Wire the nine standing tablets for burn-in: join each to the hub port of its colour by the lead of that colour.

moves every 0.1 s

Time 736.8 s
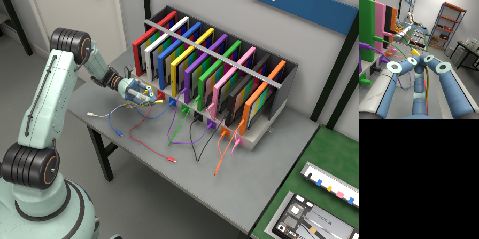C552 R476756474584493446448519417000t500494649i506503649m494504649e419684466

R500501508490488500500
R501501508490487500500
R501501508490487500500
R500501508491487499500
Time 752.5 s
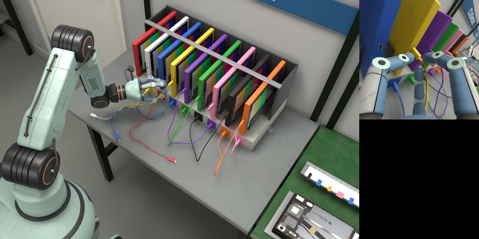C552 R484763498598500521521500402024t500482647i516510646m480512646e422679463

R487495503m502499500
R482491503
R479486502m502498500
R481485502m502498500
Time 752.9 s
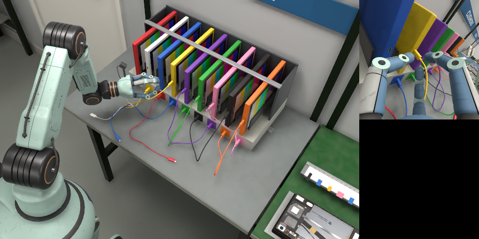C552 R477758499598500521521500402022t500482647i516510646m483510646e417676462

R489491501
hold
hold
hold
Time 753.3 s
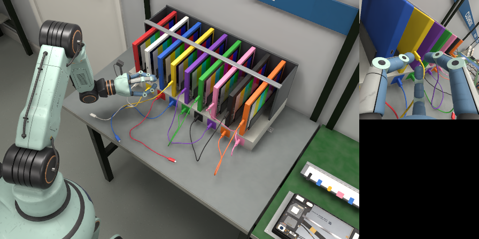C552 R475757499598499521521500402021t500482647i516510646m484509646e415674462

R496500499503502501500t500503500i497498500m502499500
R492501499506504502500t500505500i496497500m504498500
R487503498510507502500t500505500
R484504496514509502500t500505500i496497500m504498500
